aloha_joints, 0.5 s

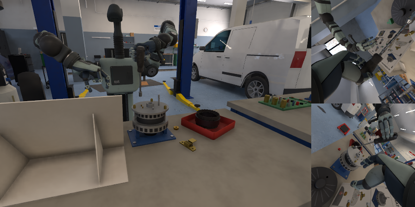R joints 135 35 43 77 8 -62 -83, 551 -140 242, 3 21 -98, 11 97 22, 53, tips 13 7 104, 20 72 105, 6 72 106, -8 34 55. L joints 160 17 16 102 -35 -9 -112, 562 28 349, 88 -30 -36, 32 95 0, 23, tips 14 -20 104, 18 -56 105, 4 -56 105, -10 -55 102. Torso joints 621. Base. Camera 1192 -116 384, -90 30 -33, 31 95 1
[2.793, 0.296, 0.272, 1.787, -0.610, -0.151, -1.947, 0.29, 0.014, -0.020, 0.104, 0.018, -0.056, 0.105, 0.004, -0.056, 0.105, -0.010, -0.055, 0.102, 2.354, 0.610, 0.746, 1.337, 0.147, -1.083, -1.454, 0.66, 0.013, 0.007, 0.104, 0.020, 0.072, 0.105, 0.006, 0.072, 0.106, -0.008, 0.034, 0.055, 0.621, 0.000, 0.000, 0.000]

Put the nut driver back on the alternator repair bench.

[2.923, 0.180, 0.284, 1.787, -0.350, -0.213, -1.562, 0.11, 0.016, -0.054, 0.090, 0.017, -0.037, 0.098, 0.004, -0.048, 0.102, -0.010, -0.050, 0.100, 2.353, 0.610, 0.746, 1.337, 0.147, -1.082, -1.454, 0.66, 0.013, 0.007, 0.104, 0.020, 0.073, 0.105, 0.005, 0.072, 0.105, -0.009, 0.034, 0.055, 0.621, 0.000, 0.000, 0.000]
